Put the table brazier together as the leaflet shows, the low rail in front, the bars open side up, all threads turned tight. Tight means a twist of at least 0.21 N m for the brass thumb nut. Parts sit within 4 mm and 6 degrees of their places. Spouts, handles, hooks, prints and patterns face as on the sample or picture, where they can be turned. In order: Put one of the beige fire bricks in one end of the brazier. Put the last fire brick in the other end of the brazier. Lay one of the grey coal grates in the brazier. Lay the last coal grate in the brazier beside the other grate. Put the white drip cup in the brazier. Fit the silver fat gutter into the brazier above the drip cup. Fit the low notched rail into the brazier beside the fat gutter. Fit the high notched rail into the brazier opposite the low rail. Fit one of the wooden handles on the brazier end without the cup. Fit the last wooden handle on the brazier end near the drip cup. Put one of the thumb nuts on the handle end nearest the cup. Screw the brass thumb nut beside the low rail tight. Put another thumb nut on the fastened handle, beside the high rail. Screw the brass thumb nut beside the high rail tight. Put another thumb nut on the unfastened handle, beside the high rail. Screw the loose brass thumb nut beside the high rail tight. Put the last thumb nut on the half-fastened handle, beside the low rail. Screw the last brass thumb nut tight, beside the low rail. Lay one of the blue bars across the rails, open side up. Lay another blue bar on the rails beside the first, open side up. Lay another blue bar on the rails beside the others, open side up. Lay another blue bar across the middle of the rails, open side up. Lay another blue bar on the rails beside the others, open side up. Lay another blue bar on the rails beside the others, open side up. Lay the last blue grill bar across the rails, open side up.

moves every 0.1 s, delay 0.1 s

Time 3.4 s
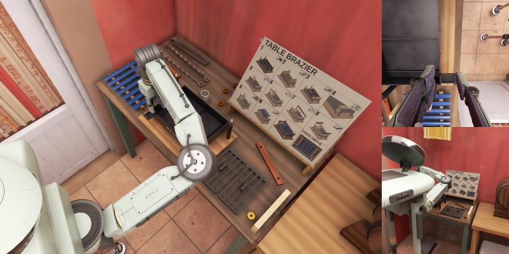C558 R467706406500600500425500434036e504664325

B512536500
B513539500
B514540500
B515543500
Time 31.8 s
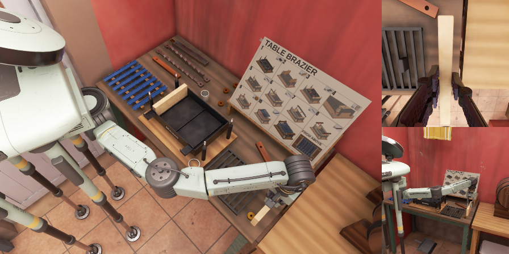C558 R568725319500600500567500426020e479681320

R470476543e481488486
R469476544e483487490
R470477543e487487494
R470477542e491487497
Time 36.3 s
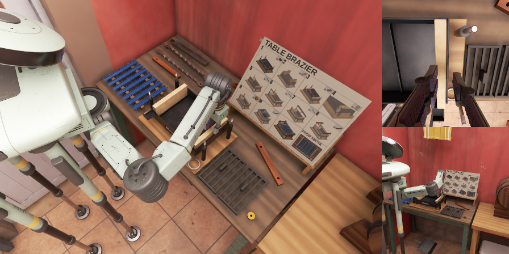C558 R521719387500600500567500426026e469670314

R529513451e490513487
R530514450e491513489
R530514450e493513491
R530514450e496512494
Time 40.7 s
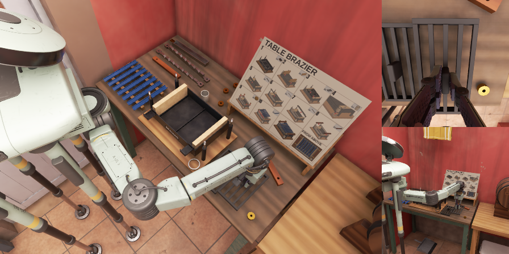C558 R549736340500600500567500426012e465685307

R476457536e495477503
R476457536e497477505
R476457537e498476507
R475459538e499477508
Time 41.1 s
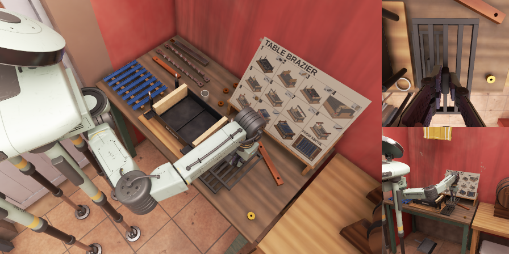C558 R540718353500600500567499426012e463674309

R473469541e501480509
R470478546e502483509
R468489548e504487509
R467495550e506488510
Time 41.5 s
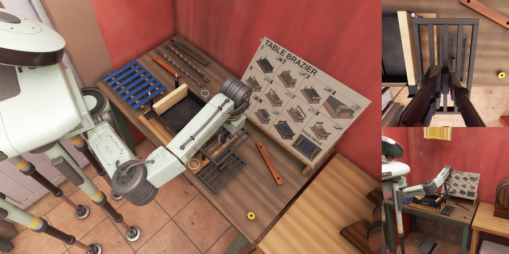C558 R530706368500600499567499426012e463666312

R466500551e509490512
R467505550e511491513
R470516545e513496513
R476526538e514501511
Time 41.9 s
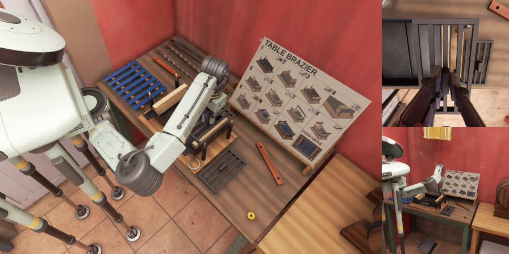C558 R515706390500600499567499426012e467662317

R483534526e515513506
R490534515e517527500
R496528506e513528497
R499519502e507517498
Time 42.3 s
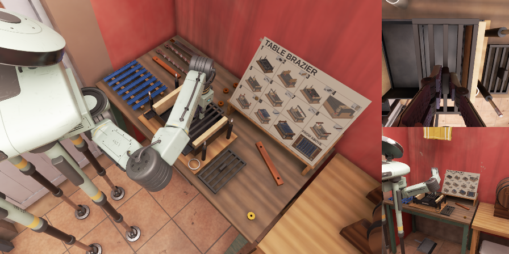C558 R508718402500600499567499426012e473666319

R500508500e501506498
R500502500e500501500
Re500499500
hold
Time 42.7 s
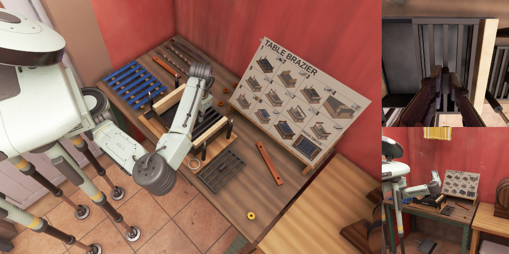C558 R508724402500600500567500426012e474671319

hold
R499503500
R499509500
R499518500
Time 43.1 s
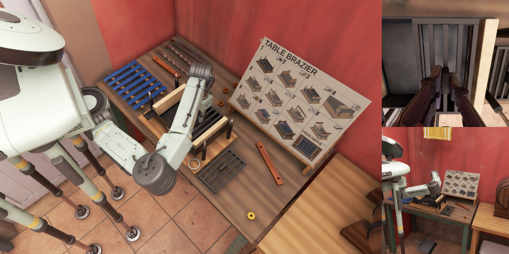C558 R508724402500600500567500426012e475671319

R500523499
R500524500e502510498
R500520500e502509499
R500514500e501505499
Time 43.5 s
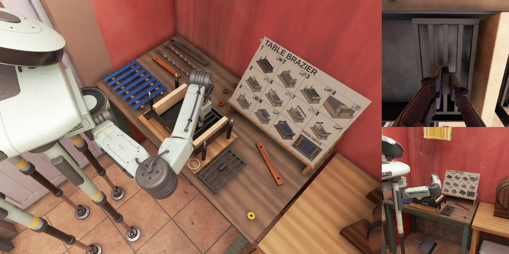C558 R508734402500600500567500426012e476675318

R499508500e500503499
R500503499e500501500
R500500500
R500499500
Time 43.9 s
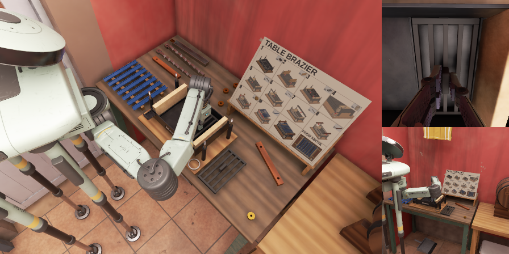C558 R508738402500600500567500426012e476677318

hold
R500501500500500500510
R500501500500500500509
hold
hold
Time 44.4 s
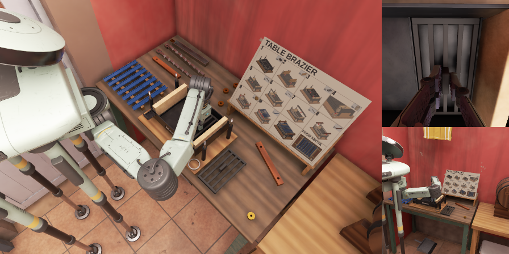C558 R508739402500600500567500426016e476678318

R499498500
R499488500
R500476499500500500505
R503464495e493483500
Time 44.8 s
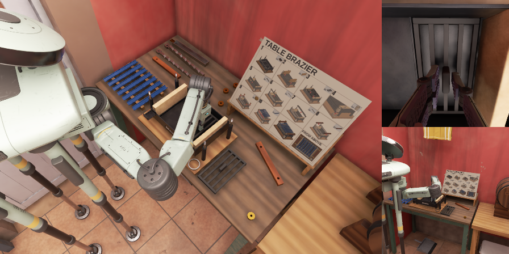C558 R508737402500600500567500426021e476677318

R507459489e489481497
R513462477e485486492
R519469466e483495487
R522476459e482499486
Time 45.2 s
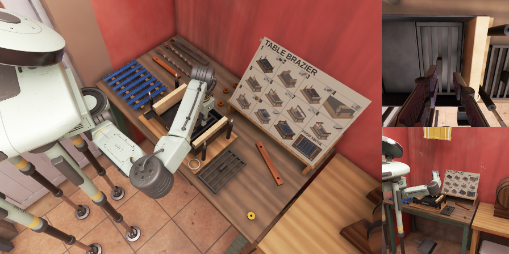C558 R509723399500600500567500426026e472671316

R524477456e483500487
R524481457e485500489
R523485457e488501491
R522499460e490506491
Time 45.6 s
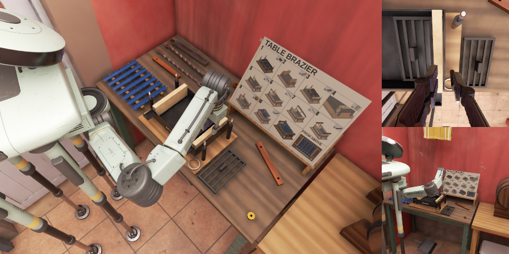C558 R519712381500600500567500426026e465671311

R519515466e493512491
R516532471e494519490
R515541473e494523489
R512544478e496524491
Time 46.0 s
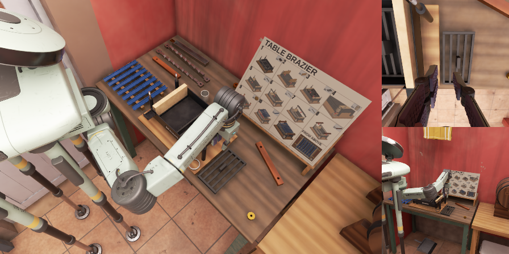C558 R527717366500600500567500426026e461675307

R510541482e497522493
R506533490e499517496
R503522496
R500511499
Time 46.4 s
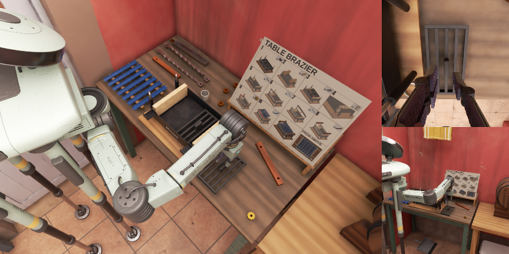C558 R531733358500600500567500426026e460684304

hold
R500500500
hold
R500502500
R500510500
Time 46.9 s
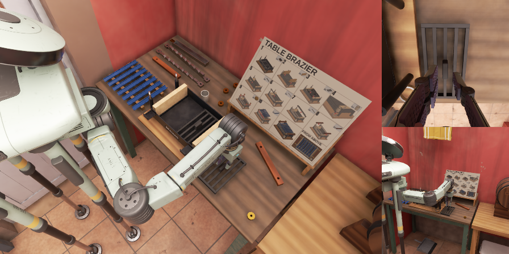C558 R531736358500600500567500426026e460686304

R500519500
R500524500
R500523500
R499518500e499505499
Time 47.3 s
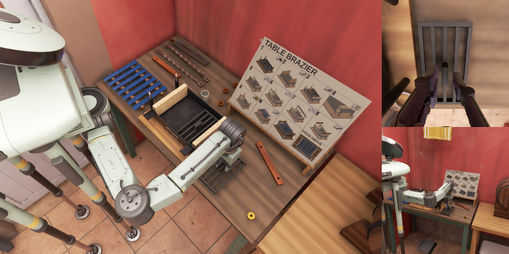C558 R532742358500600500567500426026e460690303

R500512500e499504499
R500506500e499503499
R500502500e500501500
hold
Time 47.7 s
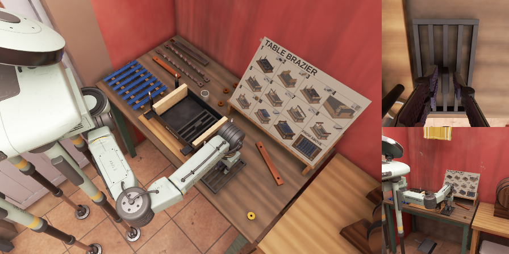C558 R531748358500600500567500426026e460692303

R500500500500500500474
hold
hold
hold
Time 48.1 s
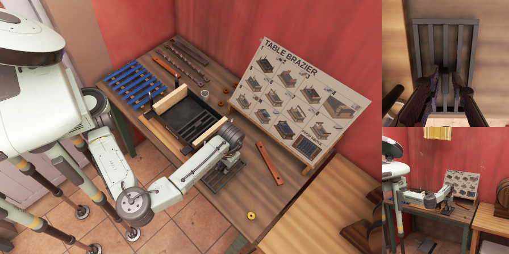C558 R531748358500600500567500426020e460692303

hold
hold
hold
hold
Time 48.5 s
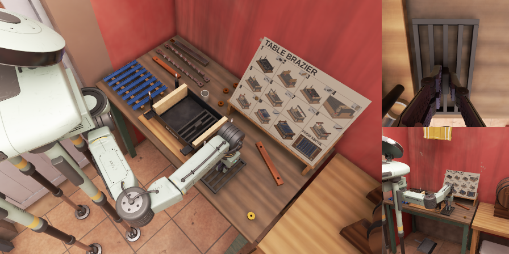C558 R531748358500600500567500426012e460692303

hold
hold
R500490500
R500478500
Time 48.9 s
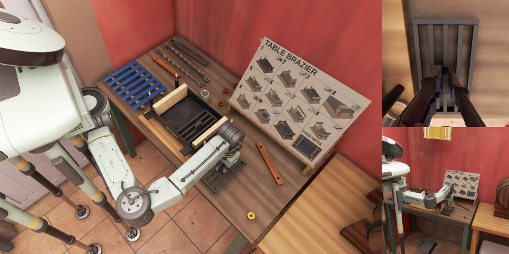C558 R531748358500600500567500426012e460692303

R500460501
R498447502e500472504
R497439504e501469506
R496438506e502468508
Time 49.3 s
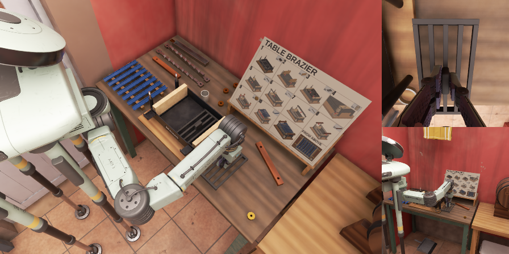C558 R531738358500600500567500426012e460686304

R494442510e502470509
R491446514e502471510
R484459524e502477509
R478473534e503481509
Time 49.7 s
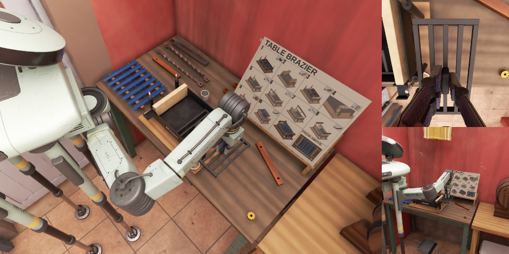C558 R529711362500600500567500426012e461673307

R472486543e505485509
R468493548e507488510
R466499550e510488512
R467501550e512488514
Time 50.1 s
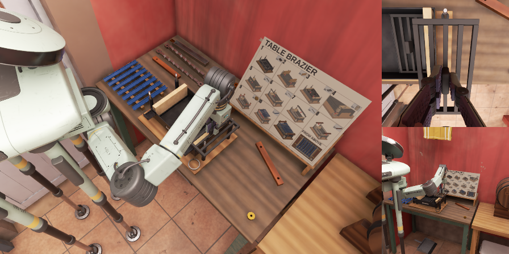C558 R518704379500600499567499426012e463666311

R467505550e514488517
R467509550e516489519
R467511550e521492523
R467512550e530503526
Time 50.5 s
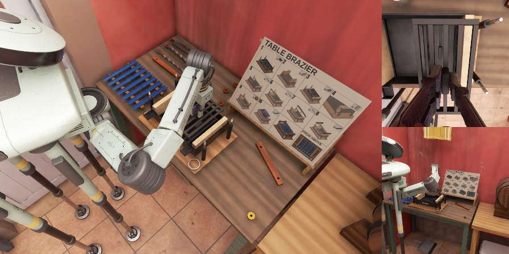C558 R505706399500600499567499426012e468662318

R469514548e532506529
R472516543e531510529
R480521530e527518522
R487526519
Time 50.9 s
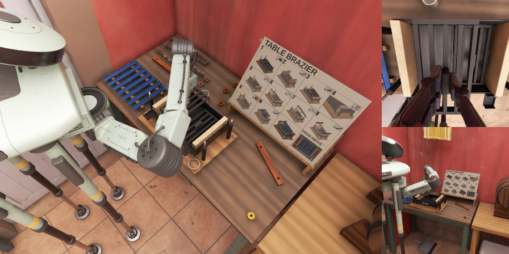C558 R493712418500600499567499426012e480662329

R495525508
R499518502
R500508500
hold
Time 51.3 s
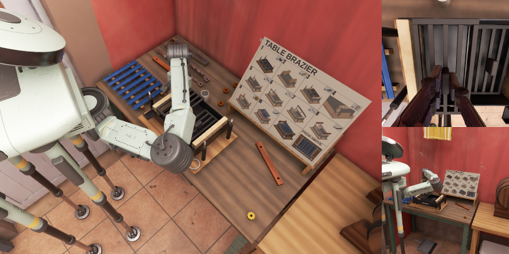C558 R489723423500600500567500426012e486669333

R500498500
hold
R500499500
R500504500
R499510500
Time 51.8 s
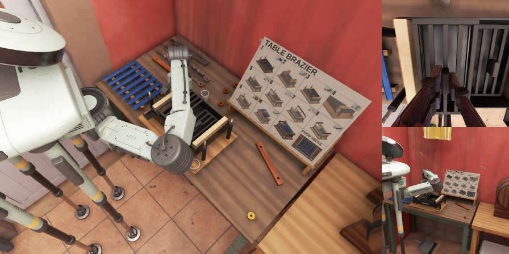C558 R489724423500600500567500426012e486669333

R500518500
R500523500e503509499
R500524499e502508499
R499520500e502507499
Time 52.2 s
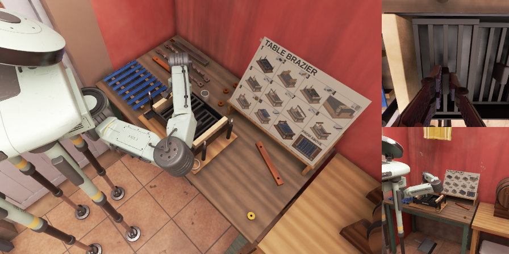C558 R490732423500600500567500426012e487673333

R499514500e502507500
R500509500e501503500
Re500501499
hold
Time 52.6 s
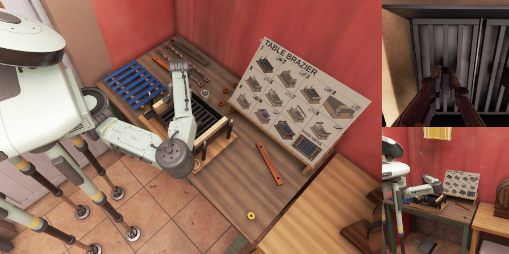C558 R489738423500600500567500426012e488675333

hold
R500500500500500500510
R500500500500500500509
hold
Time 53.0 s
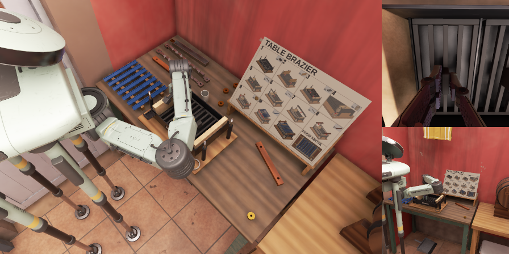C558 R489738423500600500567500426015e488675332

hold
R500498500
R499488500
R500476501500500500493
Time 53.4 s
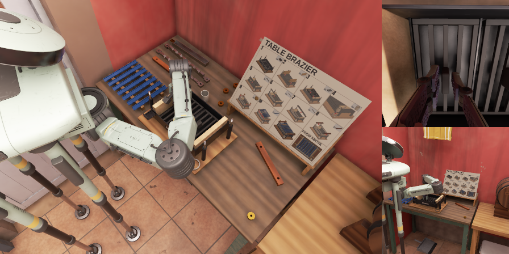C558 R489738423500600500567500426021e488675332

R503469504500498500500
R508469509500496500500
R516479519500491500500e509491520
R523491529500486500500e516497530
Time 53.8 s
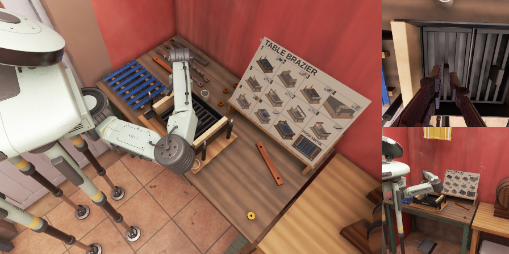C558 R491726425500600500570500429014e488672334

R529501536500482500500e521505537
R531503538500481500500e521508539
R531504538500480500500e519510539
R530506538500481499500e516509538
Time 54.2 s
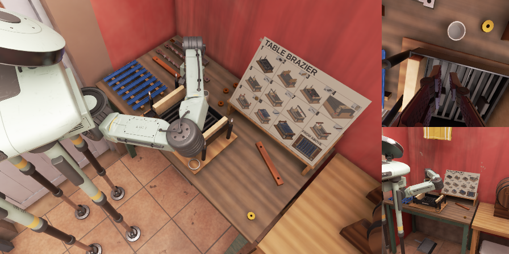C558 R503725439499600500586500448014e495672348

R526513531501484499500e512511531
R520519525501488499500
R512521514501493499500
R505520506
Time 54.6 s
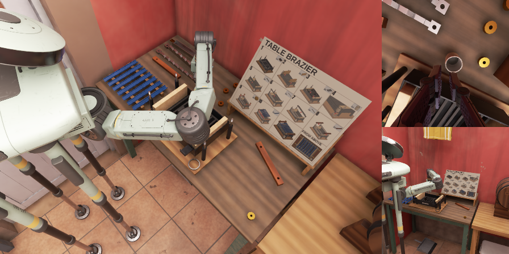C558 R513731451499600500594501467014e501677361

R501513501500499499500
hold
hold
hold
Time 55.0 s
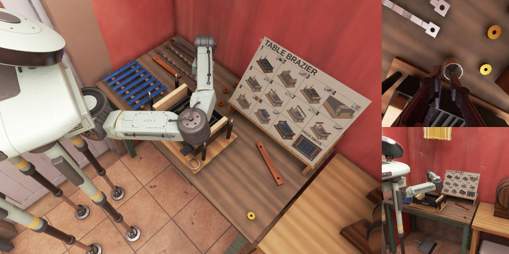C558 R513735452500600500595500469014e502680363

R500509500
R500518500
R500523500e502511499
R500521500e501507498
R500515500
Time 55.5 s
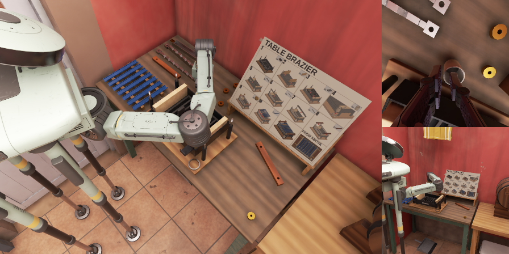C558 R513741452500600500595500468014e503683362

R500511500
R500505500
hold
hold
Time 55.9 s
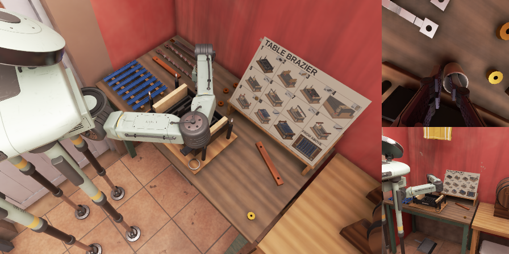C558 R514746452500600500595500468014e503684362

R500500500500500500486
hold
hold
hold
hold
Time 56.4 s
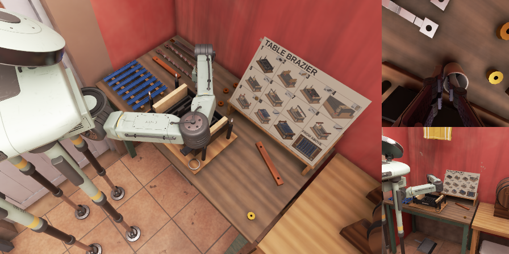C558 R513746452500600500595500469006e503685362

hold
hold
hold
hold
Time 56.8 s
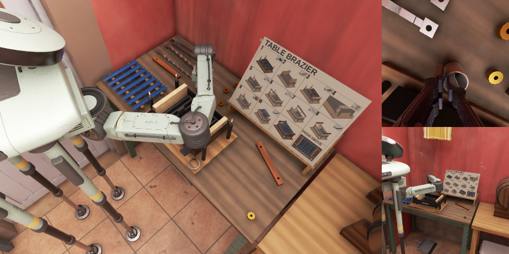C558 R513746452500600500595500469005e503685362

hold
R500491500
R500480498
R499465493500498500500
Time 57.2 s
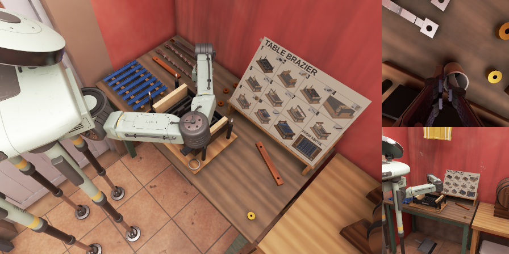C558 R514744452500600500595500469005e503684362

R498457487500496500500e493479489
R497451480500493500500e490476483
R496453472500491501500e488479477
R495464462500487501500
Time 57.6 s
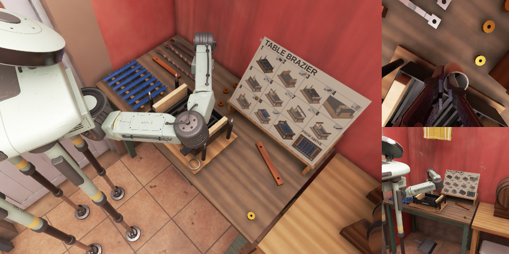C558 R512726446501600500597499475005e500677358

R494474453499484501500
R492482446499482500500e479499453
R492485445499482500500e472491451
R492487444499481501500e468492451
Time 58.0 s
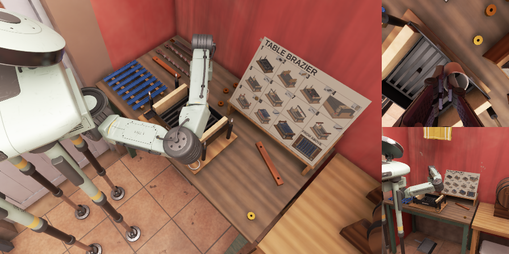C558 R510716427501600500600499497005e493674342

R493486443499481501500e464492453
R493487445500482501500e462494457
R492487444500482500500e461498459
R492487445499482500500e458496462
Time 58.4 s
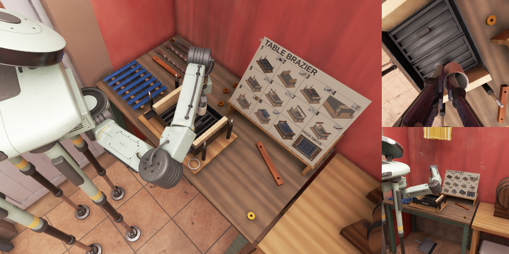C558 R506710404500600501597500523005e478671323

R493487444499481500500e452491465
R493487445499482501500e452492470
R493488444500482501500e452497472
R493495449500483500500e455500477
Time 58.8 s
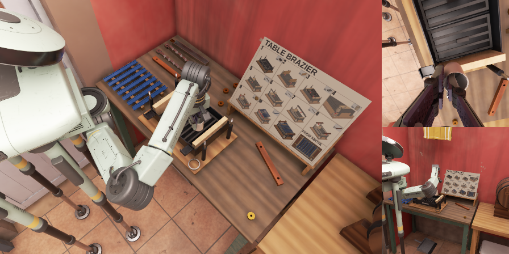C558 R503705381500600500588500547005e459669308

R494505452499484500500e454498480
R494522462499487500500e463508483
R496537472499490500500e471511487
R498549484500494500500e480511491
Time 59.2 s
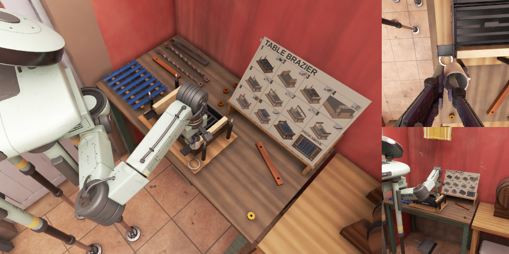C558 R500709364500600500577500564005e442670300

R499551492500497500500e489513493
R499547497e496517494
R500538500e500517496
R500527500
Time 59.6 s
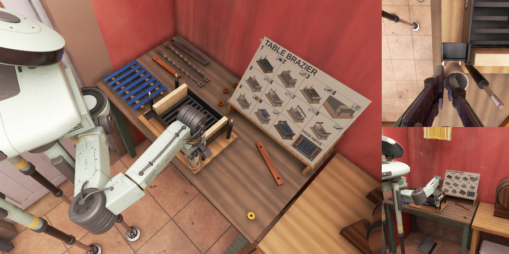C558 R500729360500600500574500567005e436676297

R500518500
R500509500
hold
hold
